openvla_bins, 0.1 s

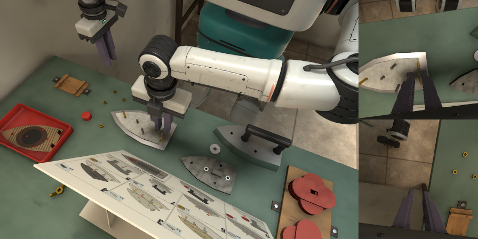R -239 -208 731, -4 52 86, -41 77 -49, 20. L -46 22 604, -4 52 85, 92 35 -17, 16. Base. Camera 580, 4 -52 -86

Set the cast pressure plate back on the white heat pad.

128 128 128 128 128 128 40 135 131 122 129 119 113 42 128 128 128
